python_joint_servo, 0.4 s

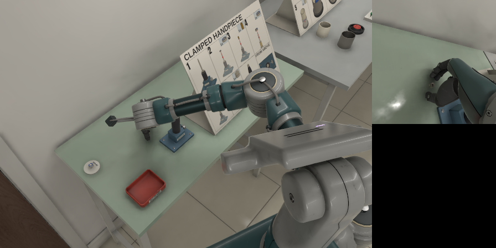R joints 93 10 -108 78 58 -73 95, 644 54 16, -1 0 -100, 96 -29 -1, 37, tips 15 22 124, 24 73 125, 6 74 125, -10 41 61, -21 39 55. Torso joints 643. Base. Camera -31 193 864, 59 -25 -77, -42 -91 -3
arm.servo_j([1.620, 0.171, -1.890, 1.363, 1.014, -1.271, 1.662])
arm.gripper.move(0.037)
arm.move_thumb(0.015, 0.022, 0.124)
arm.move_index(0.024, 0.073, 0.125)
arm.move_middle(0.006, 0.074, 0.125)
arm.move_ring(-0.010, 0.041, 0.061)
arm.move_little(-0.021, 0.039, 0.055)
torso.move(0.643)
base.move(0.000, 0.000, 0.000)

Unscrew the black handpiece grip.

arm.servo_j([1.643, 0.178, -1.872, 1.377, 1.034, -1.298, 1.655])
arm.gripper.move(0.038)
arm.move_thumb(0.015, 0.020, 0.124)
arm.move_ring(-0.010, 0.041, 0.065)
arm.move_little(-0.021, 0.039, 0.058)
